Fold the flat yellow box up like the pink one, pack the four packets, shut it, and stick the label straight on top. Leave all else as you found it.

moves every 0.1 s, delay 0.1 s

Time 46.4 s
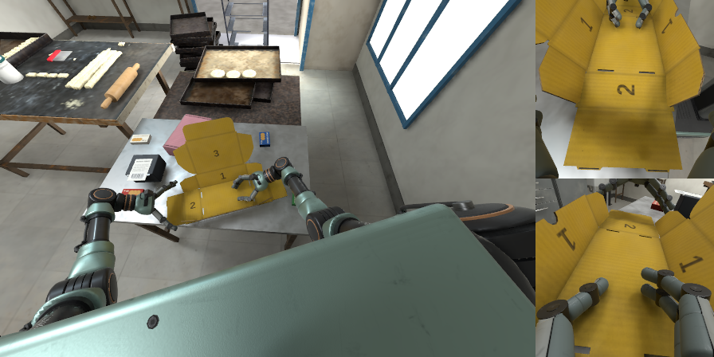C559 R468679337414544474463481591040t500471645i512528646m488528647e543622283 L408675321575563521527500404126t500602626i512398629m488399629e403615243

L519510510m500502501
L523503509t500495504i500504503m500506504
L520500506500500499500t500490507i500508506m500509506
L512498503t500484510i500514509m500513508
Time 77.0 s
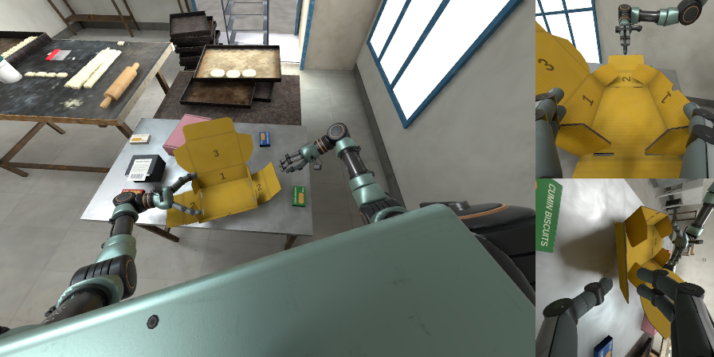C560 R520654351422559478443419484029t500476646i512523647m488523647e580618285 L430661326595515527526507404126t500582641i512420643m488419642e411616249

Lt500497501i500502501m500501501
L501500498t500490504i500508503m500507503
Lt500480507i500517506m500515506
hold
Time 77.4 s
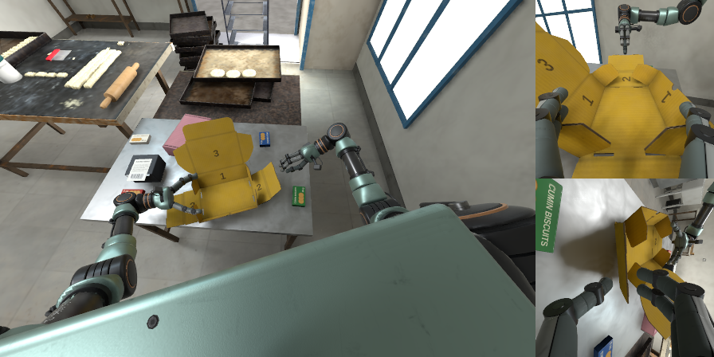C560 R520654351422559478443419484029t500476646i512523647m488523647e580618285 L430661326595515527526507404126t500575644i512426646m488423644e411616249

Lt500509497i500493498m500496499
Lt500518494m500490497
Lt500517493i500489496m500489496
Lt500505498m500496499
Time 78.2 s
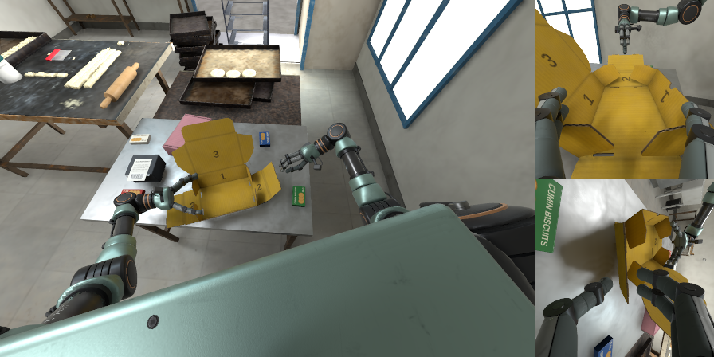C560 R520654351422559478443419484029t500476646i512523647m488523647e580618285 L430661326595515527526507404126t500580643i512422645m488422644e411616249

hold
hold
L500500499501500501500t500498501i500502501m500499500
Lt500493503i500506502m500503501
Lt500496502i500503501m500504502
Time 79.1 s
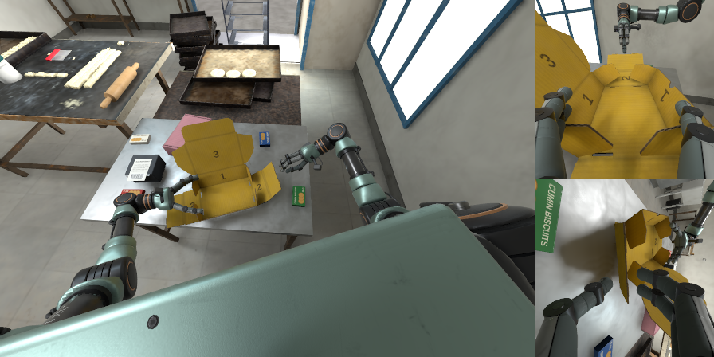C560 R520654351422559478443419484029t500476646i512523647m488523647e580618285 L430661326595516527526508404126t500574646i512428647m488424646e411617248

Lt500496500i500504500m500498500
L502500498t500496500i500503500
Lt500495502i500504501m500508502
L502500498501500500500t500486504i500510503m500518504
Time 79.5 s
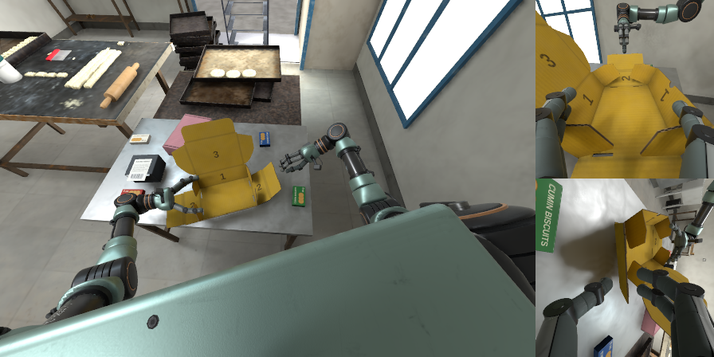C560 R520654351422559478443419484029t500476646i512523647m488523647e580618285 L431661326595516527526509404123t500569646i512433647m488424646e411617248

L501501498t500477505i500517504m500524505
L501501498t500478502i500517502m500520503
L501501498t500484500i500513501m500514501
Lt500490499i500508500m500510500
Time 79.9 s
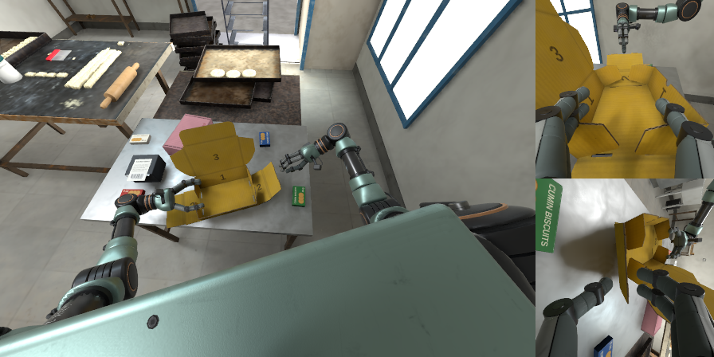C560 R520654351422559478443419484029t500476646i512523647m488523647e580618285 L431662325595516527526510404085t500549650i512448650m488446650e411617248

L502500498501500500500t500492498i500508499m500509499
L502500498t500491497i500509498m500509498
L502501498t500489496i500511497m500511497
Lt500492496i500508497m500510497
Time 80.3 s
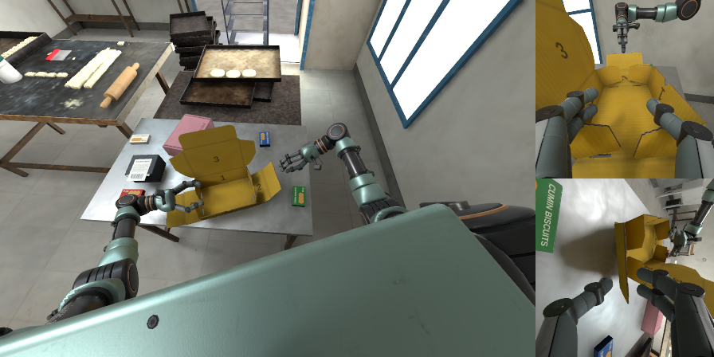C560 R520654351422559478443419484029t500476646i512523647m488523647e580618285 L432662325595515528526511404058t500535648i512460649m488459649e412617247

L501500499t500500498i500501498m500503498
L501500499501500501500t500506500i500496500m500497500
L501501498i500498500m500499500
Lt500514501i500492500m500492500
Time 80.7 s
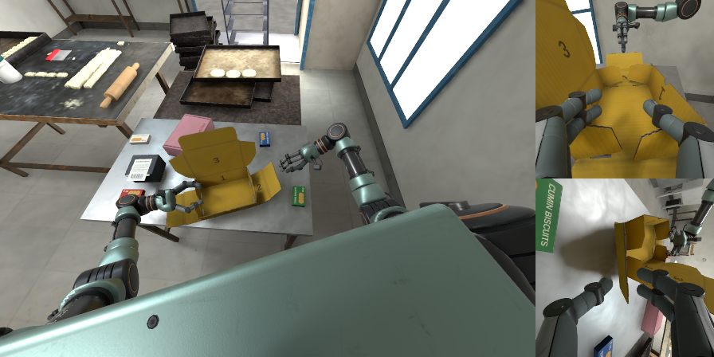C560 R520654351422559478443419484029t500476646i512523647m488523647e580618285 L432662325595516528526512404053t500533645i512463647m488462647e412618247

L501503497t500508501i500498500m500499500
L502503497501500500500t500511500i500496500m500496500
L502503498t500503500i500501500m500501500
Lm500502500
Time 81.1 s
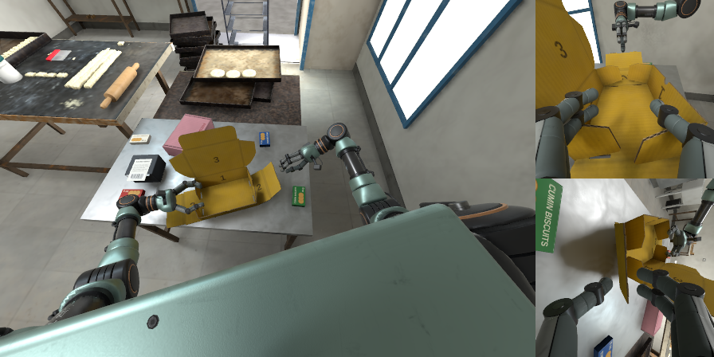C560 R520654351422559478443419484029t500476646i512523647m488523647e579618285 L432663325595516528526512404066t500542646i512459647m488459647e412618247

L501503498501500500500t500495499i500503499m500504499
L501503498t500487498i500509499m500509499
L501504498t500478496i500516498m500516498
L501504498501500500500t500477494i500519497m500519497
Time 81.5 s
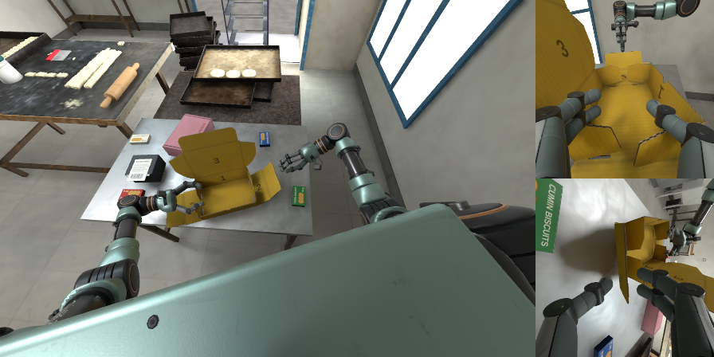C560 R520654351422559478443419484029t500476646i512523647m488523647e579618286 L432663325595516527526513404050t500532644i512465646m488464646e412618247

Lt500481495i500518497m500518497
L501502499t500492498i500510498m500511498
L502501499t500501502i500502500m500503500
L502502498t500506503i500497501m500499501
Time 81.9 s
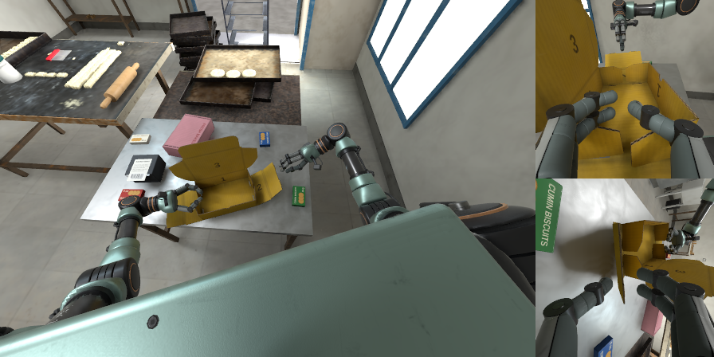C560 R520654351422559478443419484029t500476646i512523647m488523647e579618285 L433664325595516528525514404013t500513640i512484643m488482644e412618247

L501502498501500500500t500509504i500495502m500497502
L501503498t500510504i500494503m500496502
L501504497t500506503i500498502m500500502
L502505497500501500500t500499500i500501500m500501500
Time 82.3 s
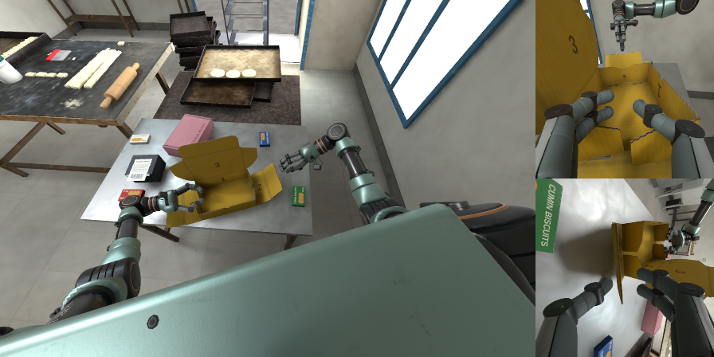C560 R520654351422559478443419484029t500476646i512523647m488523647e579618285 L433664325595516528525515404024t500520644i512478646m488478646e412618248

L502506497t500491497i500508498m500507498
L502506497501500500500t500484494i500514496m500513496
L501507497t500484493i500515495m500515495
L501507497501500500500t500487495i500512496m500514496
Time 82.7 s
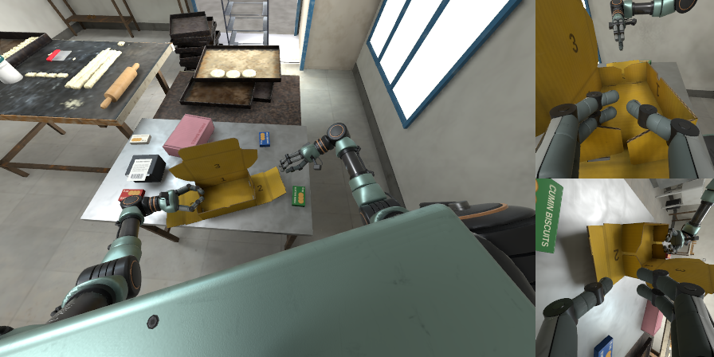C560 R520654351422559478443419484029t500476646i512523647m488523647e579618286 L434665325595516527524516404010t500511641i512485644m488483645e412617249

Lt500492498i500508498m500511497
R500499500 Lt500496500
L500507498t500498501i500504500m500506499
Lt500502503i500501501m500502501
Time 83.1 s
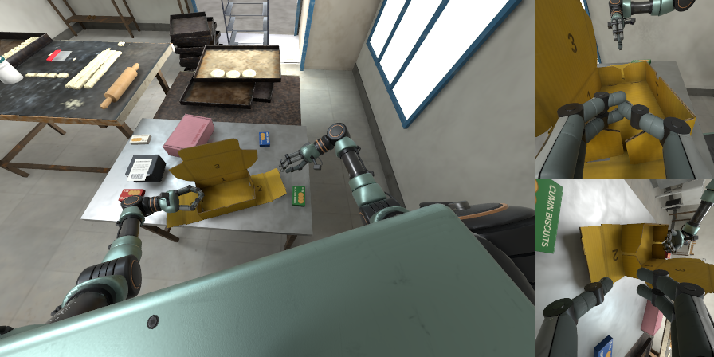C559 R520654352422559478443419484029t500476646i512523647m488523647e579618286 L434665325595516527524517404000t500501638i512494642m488493642e412617250

Lt500505503i500499501m500500501
L501506498t500506503i500498501m500499501
L500505498t500508503i500497501m500497501
Lt500511504i500494502m500493502
L500504497499499499500t500516504i500489502m500487503
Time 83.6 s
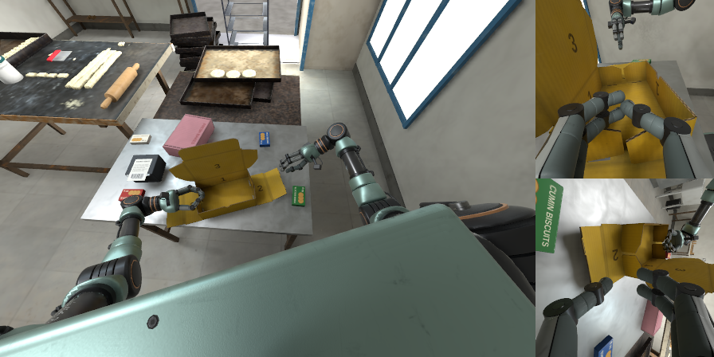C559 R520654352422559478443419484029t500476646i512523647m488523647e579618286 L434665325595517527524518404000t500504641i512492644m488493644e412617250

L500503497t500513504i500493502m500489503
L499503497498499499500t500518503i500490501m500482503
Lt500513503i500496501
L498503498t500517501i500492500m500480502
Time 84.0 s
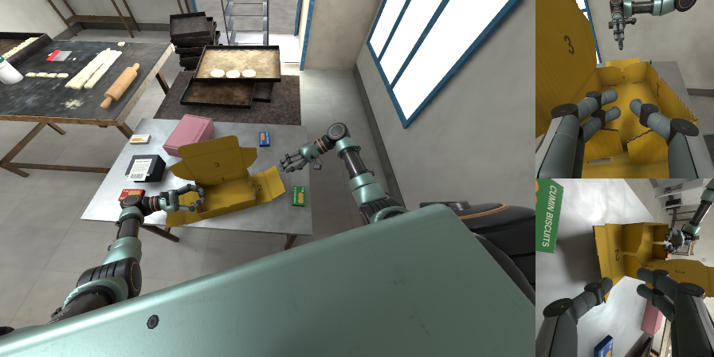C560 R520654352422559478443419484029t500476646i512523647m488523647e579618286 L434665325595517527524517404015t500517645i512482646m488486645e412618248

L498504498499499499500t500512500i500497500
L498504499t500515499i500493500m500481500
L497504499m500484500
L497504498498499499500t500511499i500493500m500484499
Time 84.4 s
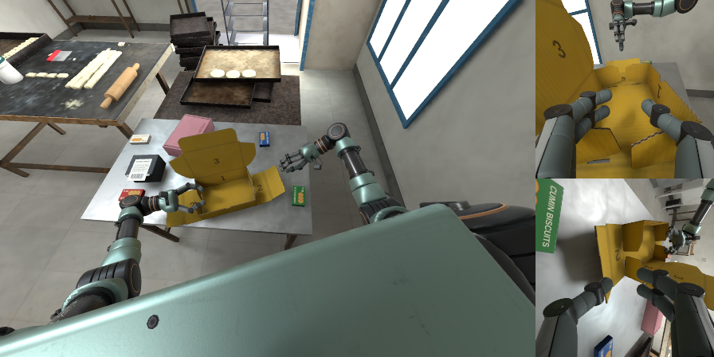C559 R520654352422559478443419484029t500476646i512523647m488523647e579618286 L434664325595516527525516405040t500531645i512476647m488472647e412618248

L497504498t500507500
Lt500498500i500501499m500503500
Lt500486499i500508498m500516499
L501502497500500499500t500477495i500514496m500523497
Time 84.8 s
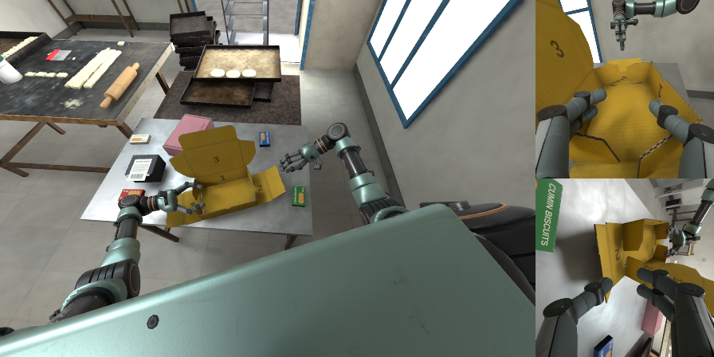C560 R520654351422559478443419484029t500476646i512523647m488523647e580618286 L433664325595517528525515404057t500538645i512470647m488459646e412618247

Lt500478494i500515496m500521496
Lt500488497i500506499m500512498
L500500499t500501502i500497502m500501501
Lt500508503i500492502m500495502
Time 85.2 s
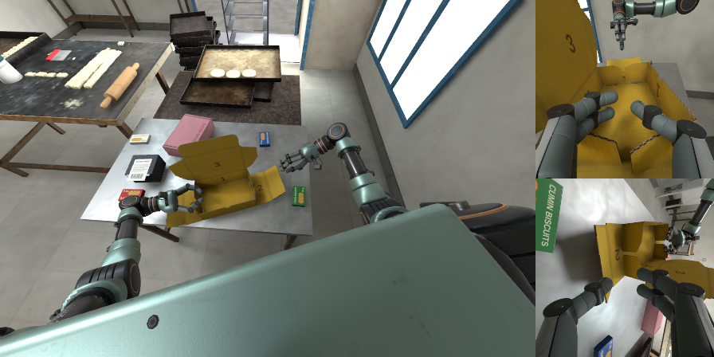C560 R521654351422559478443419484029t500476646i512523647m488523647e580618285 L433664325595516528525514404014t500515640i512485643m488482643e412618247

Lt500510503i500492502m500493502
Lt500509502i500493501m500494501
Lt500507502i500494501m500495501
Lt500506502m500496501
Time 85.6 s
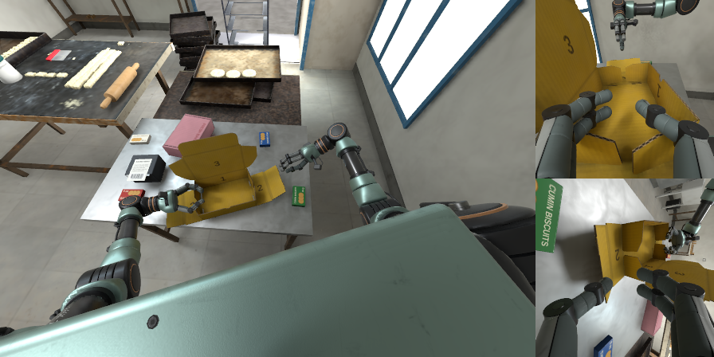C560 R521654351422559478443419484029t500476646i512523647m488523647e580618285 L433664325595516528525514404030t500523643i512476645m488476645e412618247

Lt500505501i500497501m500497501
Li500498501m500497501
Lt500504500i500498500
hold
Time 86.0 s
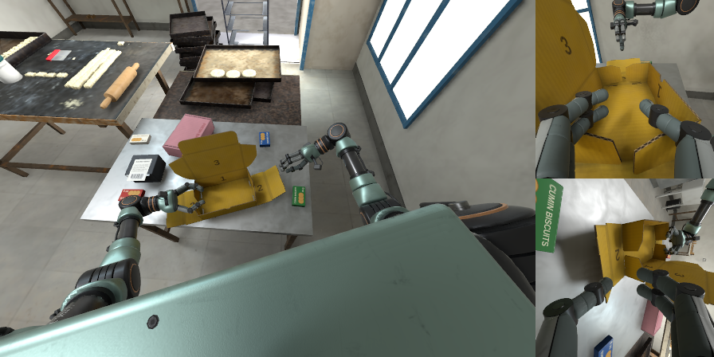C560 R521654351422559478443419484029t500476646i512523647m488523647e580618285 L433664325595516527525514404038t500527645i512472646m488472646e412618247

R501502500t500503499i500498499m500498499 Lt500503501
R505508500t500506498i500495499m500495499 Li500499500
R508512501t500501500i500499500m500499500
R509513501t500506498i500495499m500495499
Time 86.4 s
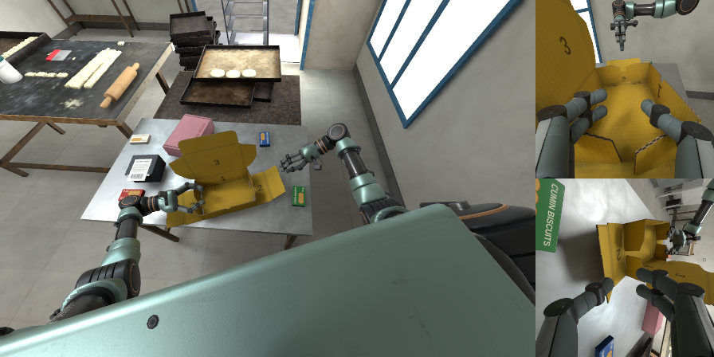C560 R521655351422559478443419484025t500479645i512521646m488521646e580618286 L433664325595516527525514404041t500529645i512470646m488471647e412618247

R509513502t500501501i500498501m500498501 Lt500502500m500499500
R509514502500499500500t500501500i500499500m500499500
R508517501t500506499i500495499m500495499
R505523501t500500501i500499500m500499500
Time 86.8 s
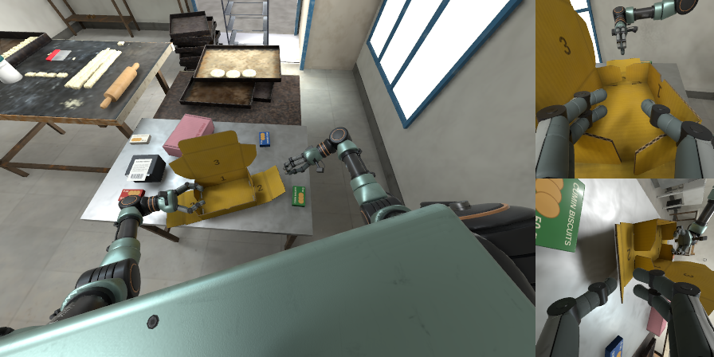C560 R525660352422559478443419484019t500482644i512518646m488518646e580618287 L433664325595516527525514404042t500529645i512470646m488470647e412618247

R502530500t500507498i500494498m500494498
R500532499t500500501i500499501m500499501
R495525497t500504498i500497499m500497499
R487514495t500498501i500501501m500501501
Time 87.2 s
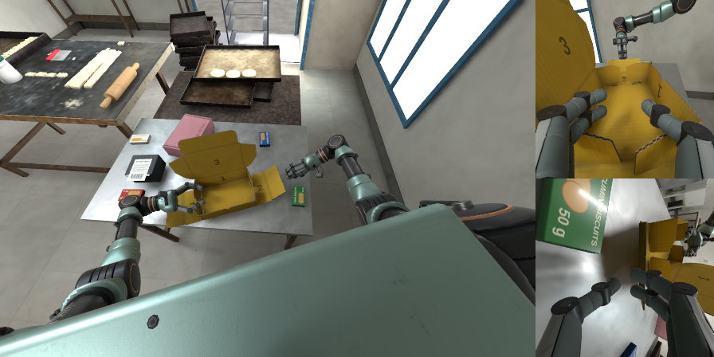C560 R526673353422558477444419484010t500487644i512514645m488514645e576617289 L433664325595516527525514404042t500530645i512470646m488470647e412618247

R482502494t500497502
R480492493t500496502i500503501m500503501
R481485493t500492501i500507501m500508501
R481482494t500492500i500508500m500508500
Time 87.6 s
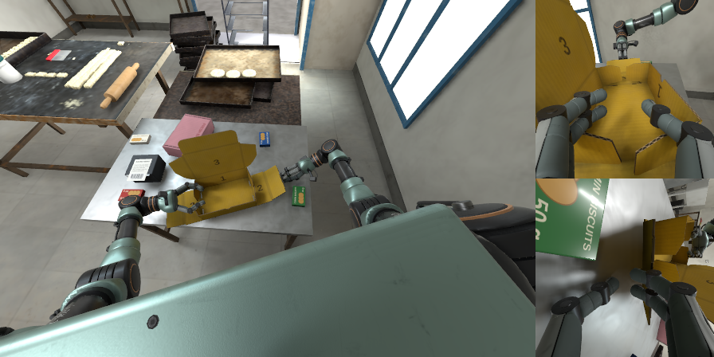C560 R520675351422559477444419484013t500484645i512515646m488515646e573619288 L433664325595516527525514404042t500530645i512470646m488470647e412618247

R480481494t500493500i500508500m500508500
R479482494t500495500i500507500m500508500
R479483494i500506500m500507500
R478484494t500498500i500505500
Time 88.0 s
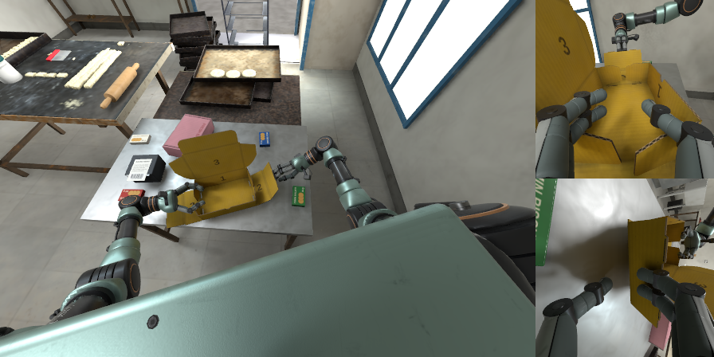C560 R512668349422559477444419484031t500475646i512524646m488524646e571621284 L433664325595516527525514404043t500530645i512470646m488470647e412618247

R478485495t500498500i500501500m500503500
R477485495i500499500
R477488496i500499500m500502500
R474492497t500499500
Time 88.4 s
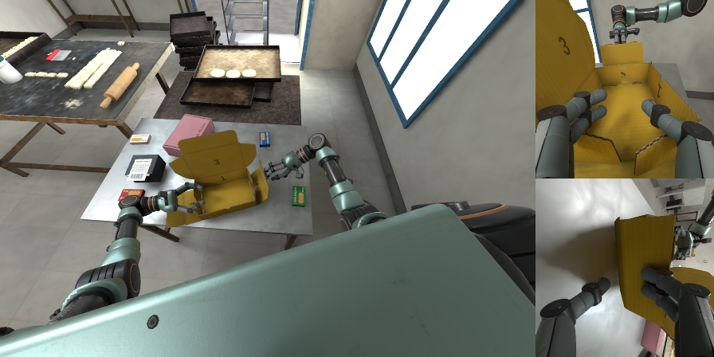C560 R504662347422559477443419484037t500473646i512527646m488528646e566623282 L433664325595516527525514404043t500530645i512470646m488470647e412618247

R479496499m500502501
R488498500
Rm500501501
hold
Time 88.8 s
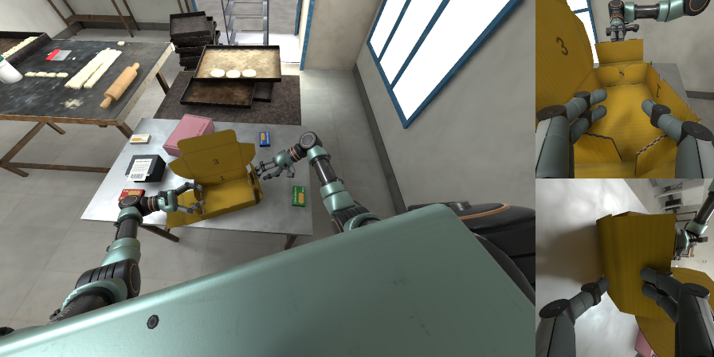C560 R496660346422559477444419484038t500472646i512527646m488529647e560623282 L433664325595516527525514404043t500530645i512470646m488470647e413618247

Rm500500501
Rm500499500
R500499499
R501499498
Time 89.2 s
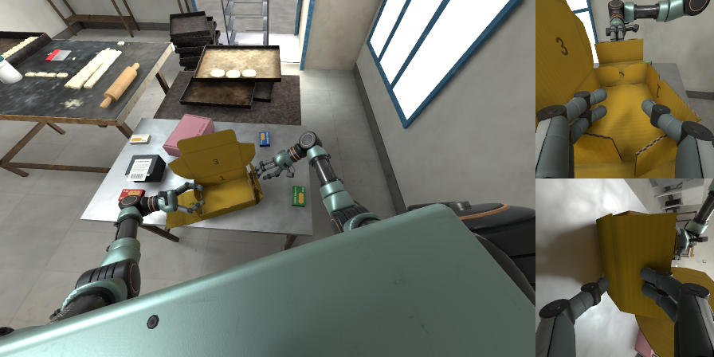C560 R496660346422559477444419484038t500472646i512527646m488529647e560623282 L433664325595516527525514404043t500530645i512470646m488470647e412618247

R501499498m500499500
hold
hold
hold
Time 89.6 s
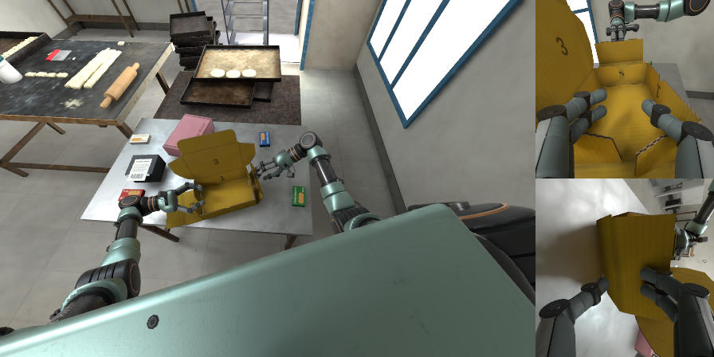C560 R496660346422559477444419484037t500472646i512527646m488527647e560623282 L433664325595516527525514404043t500530645i512470646m488470647e412618247

R495500500 L500502498t500496499i500504500m500505499
R491500500500499500500i500501500 L501503498t500488498i500511499m500511498
R488500501500499501500 L501504498501499500500t500482495i500516497m500516496
R488500502500499501500 Lt500479493i500521495m500520495
R488501502 L500503498t500487495i500514496m500513497
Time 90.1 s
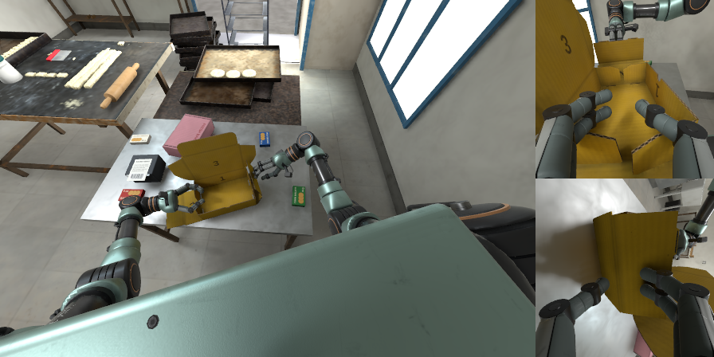C560 R493660347422558476444419483037t500472646i512527646m488527647e558623283 L433665325595516528526515404022t500518643i512480645m488479645e413618247

R489501501500499501500 L501502498501499499500t500496499i500507498m500506499
R489502500 L501503498t500503503i500498501m500500501
R489503499 L501503498501499500500t500505504i500498503m500498502
R489504498499500501500 L501504498t500506504i500497503
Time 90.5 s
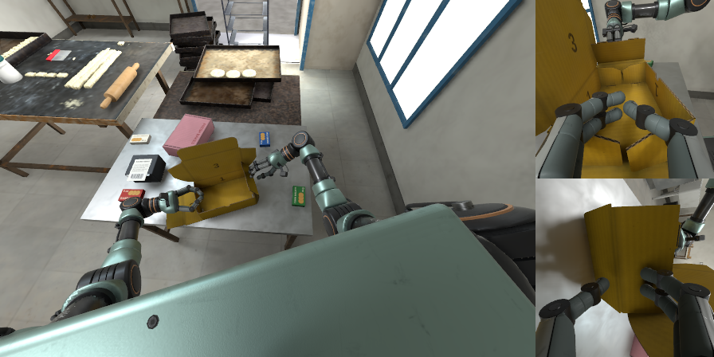C560 R488661347422557475446418483038t500472646i512527646m488527647e554622285 L433665325594516529527515405000t500507639i512492642m488490643e413618247

R490503497 L501505497501500500500t500502502i500503501m500500501
R494502498 L501506497t500495498i500507498m500506499
L502507497t500496498i500506498
L501507498501500500500t500499500i500502500m500504500
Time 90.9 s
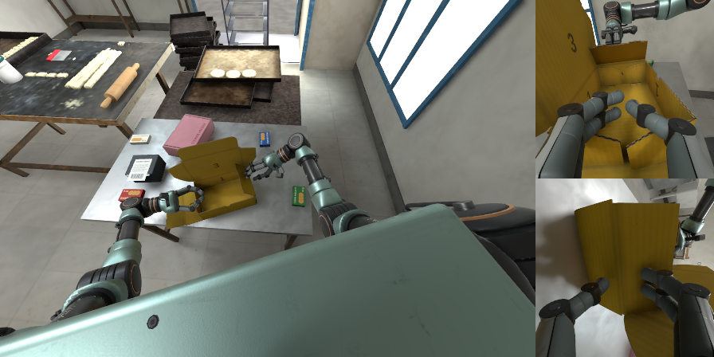C560 R485662347421556475447417483038t500472646i512527646m488527647e551622285 L434665325594516529527516405002t500509642i512491644m488489644e413618247

R499500500 Lt500503502i500497501m500500501
Lt500505503i500495502m500498501
Lt500505503i500495502m500497501
Rm500499500 Lt500506502i500495501m500497501
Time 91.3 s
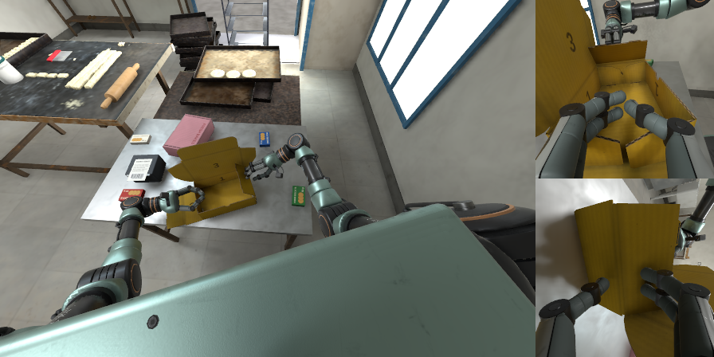C559 R484662347421556475447417483038t500472646i512527646m488527647e551622286 L434665325594517529526516405000t500508642i512493644m488491645e413618248

R495503500500500500500 Lt500505502i500496501m500497501
R490507500t500499500 L501507497t500505502m500497501
R488508500502499496500 Lt500505502
R489507500503499490500 Li500499501
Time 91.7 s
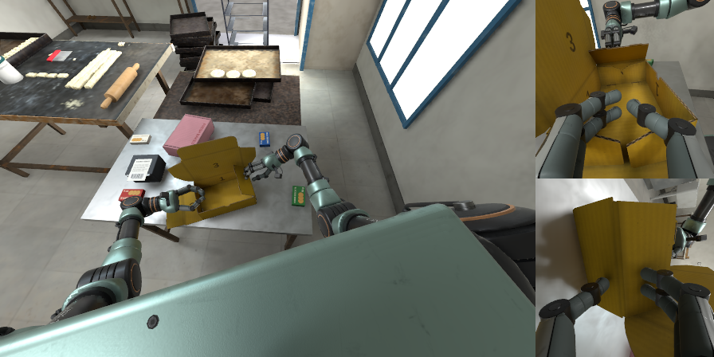C559 R484663347421556475447417483038t500472646i512527646m488527647e550622286 L433665326594517529526516405005t500511643i512488646m488489645e412618248

R490508501505500484500 Lm500498501
R491509501506500481500t500501500 Li500499500
R493510502506500481500t500507498i500496499m500495499 Lm500498501
R495512503505500484500 Lt500505501
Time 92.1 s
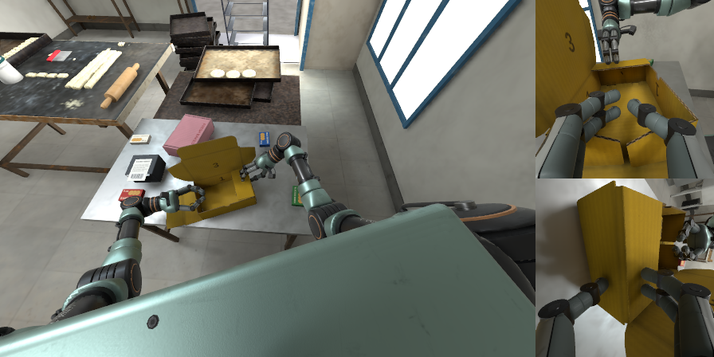C559 R480667348433571478433429478039t500471646i512528646m488528647e543621285 L434665326594517529526516405008t500512644i512487646m488488646e413618248

R497513503504500488500t500505499i500495499
R499513503502500492500t500502500m500495499
R500511501501500494500
R502509501501500495500
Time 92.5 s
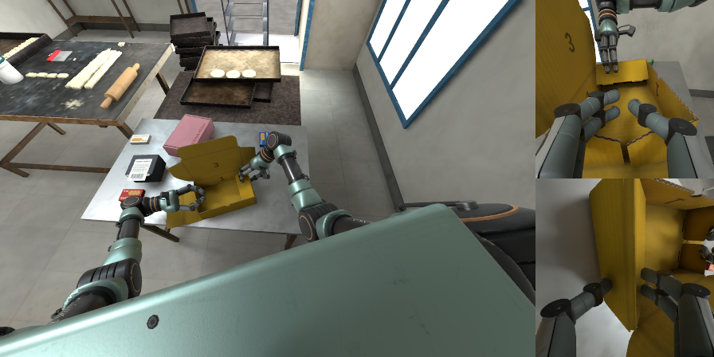C559 R479671349446582482422443474033t500476644i512526646m488526646e537620285 L434665326594517529526516405009t500513644i512486646m488487646e413618248

R503507500t500502500i500494499m500494499
R504507500t500503499m500494499
R504506501t500505499m500494499 Lt500503501
R505505501500501500500t500506498i500494499m500494499
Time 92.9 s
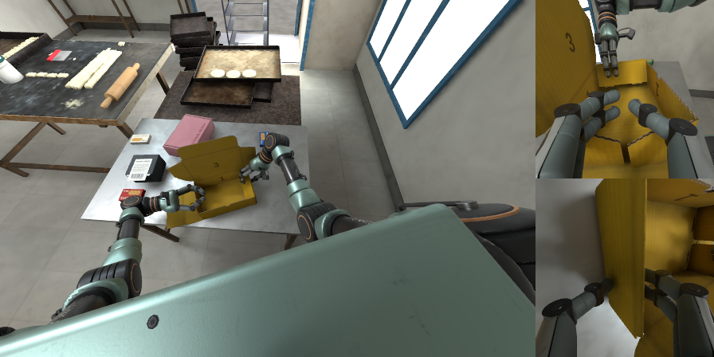C559 R480673349449584483420446473029t500478644i512524645m488524646e536620285 L434665326594517529526516405009t500513644i512486646m488487646e413618248

Rt500506499i500494499m500493499
R503502500500500499500t500505499i500493499m500493499
Rt500505499i500493499m500492499
R501500500500500499500t500506498i500492498m500492498
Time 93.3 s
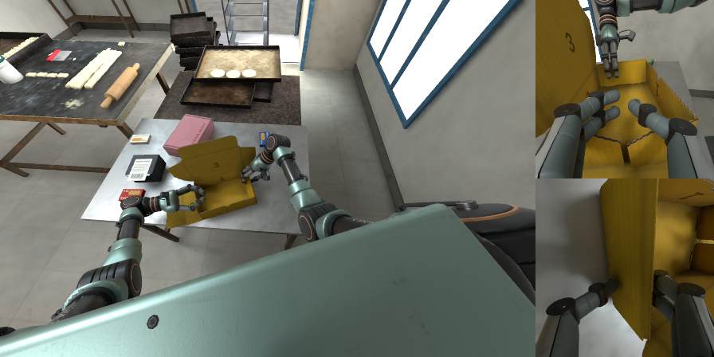C559 R481674349448584483420446474020t500484643i512521645m488521645e537620284 L434665326594517529526516405009t500513644i512486646m488487646e413618248

R501500500t500507498i500492498m500492498 Lt500504501
Rt500507498i500492498m500491498
Rt500508498i500491498m500490498
Rt500508497i500490498m500490497
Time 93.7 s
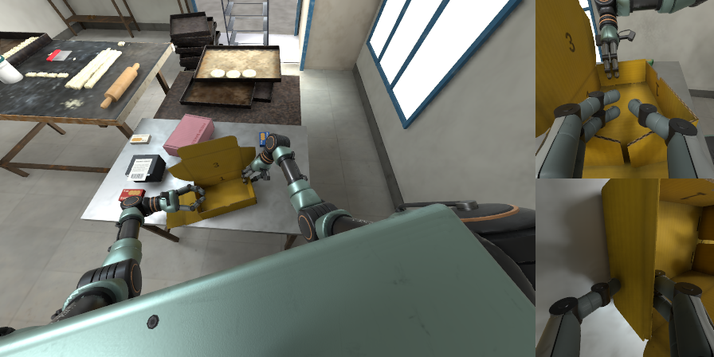C560 R481675349450585483419447474013t500487642i512518645m488517645e537620284 L434665326594517529526516405009t500513644i512486646m488487646e413618248

Rt500510496i500489497m500489496
Rt500511496i500488497m500488496
Rt500512495i500488496m500487496
Rt500513495i500487496m500487496
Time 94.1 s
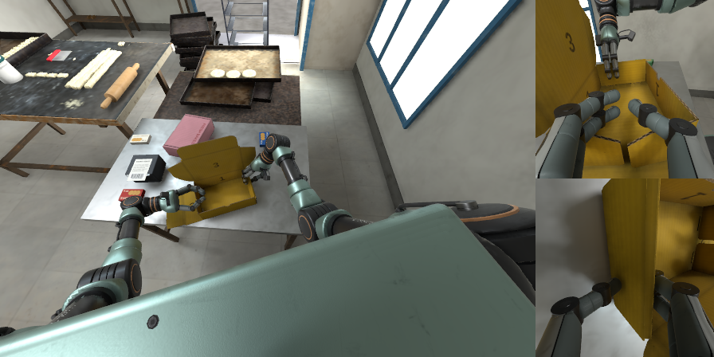C560 R481675349450585483419447474011t500488643i512516646m488516646e537620284 L434665326594517529526516405009t500513644i512486646m488487646e413618248

Rt500514494i500486495m500486495
Rm500485494
Rt500515493i500485494m500484494
hold
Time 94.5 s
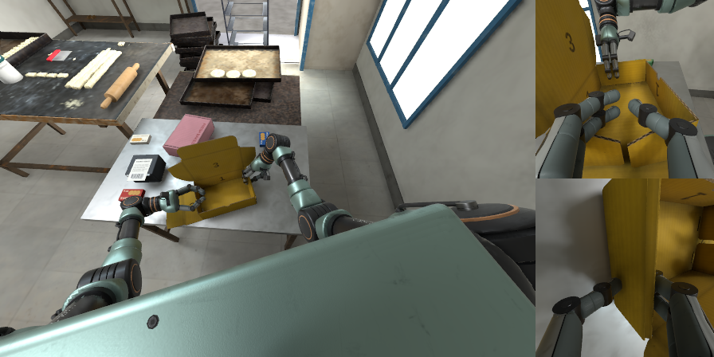C560 R481675349450585483419447474010t500489643i512516646m488516646e537620284 L434665326594517529526516405009t500513644i512486646m488487646e413618248

hold
R500500500500500500500
Rt500512494i500487495m500487495 L501502496
Rt500509496i500489496m500489496 L500493496
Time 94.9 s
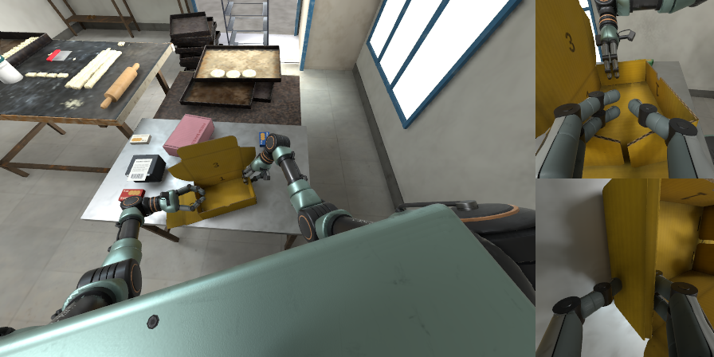C560 R481675349450585484419447474009t500489643i512515646m488515646e537620284 L434665326594517529526516405009t500513644i512486646m488487646e413618247

Rt500508497i500491497m500491497 L503482496
Rt500506498i500492498 L507471498t500502501i500499501m500499500
Rt500505498i500493498m500492498 L520473498500499499500t500505501i500494501m500494500
Rt500505498m500493498 L537484497497499499500i500494500m500493500
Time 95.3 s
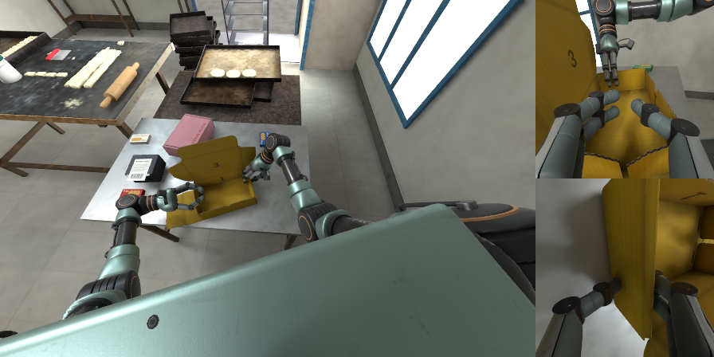C560 R482674349450585483419447474010t500488643i512516646m488515646e537620283 L435659324594517529527516405013t500516645i512486646m488486647e414620241

Ri500494498 L551493497496499498500t500507500i500492500m500491500
L554496497496499498500t500507500i500493500m500493500
Rt500505499m500494498 L555496497496499499500t500506500i500493500m500494500
Rt500504499 L554496497495499499500t500507500i500492500m500493500
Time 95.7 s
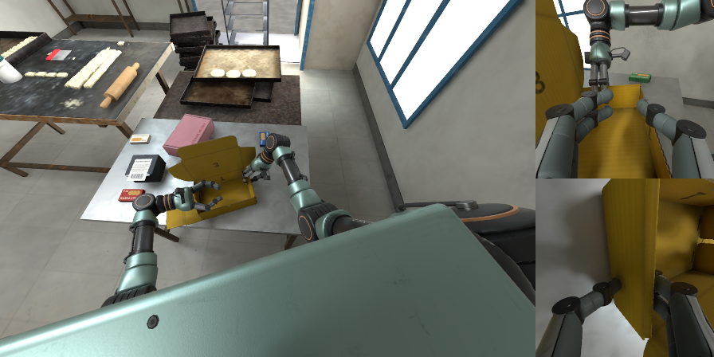C560 R481674349450585483419447474011t500488643i512516646m488516646e537620284 L455655323594516530528510405031t500525646i512477647m488477647e424626233

L554496497495499499500t500506500i500493500m500493500
L554496497495499499500t500508500i500492500m500491500
L550496497496499499500m500494500
Ri500495498 L545497497496499499500t500507500i500493500m500493500
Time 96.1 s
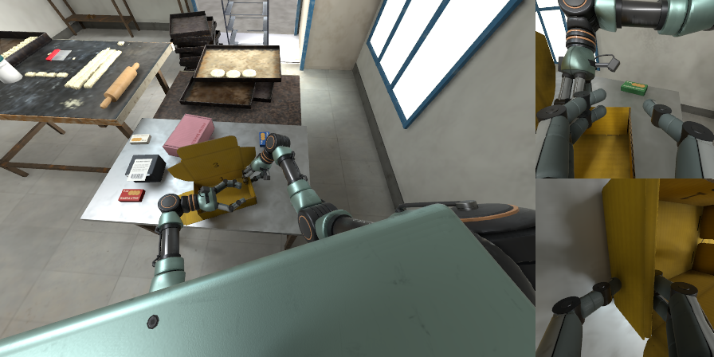C560 R481674349450585483419447474011t500488644i512516646m488516646e537620284 L474653322594517530530504405045t500532646i512469647m488469647e441628230

L531498498t500505500
L514499499
L503499499500500500500
hold
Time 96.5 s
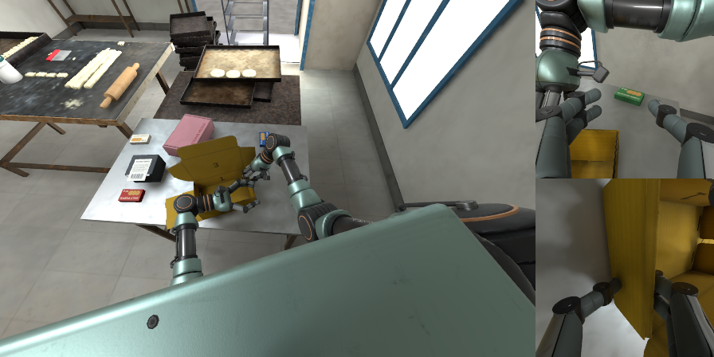C560 R481674349450585483419447474011t500488644i512516646m488516646e537620284 L487653322594518530531500405058t500538646i512463647m488463647e452628228

hold
Rt500509496i500490496m500489496 L500505499
Rt500516492i500484494m500484493 L500510499
Rt500516492m500483493 L500513499
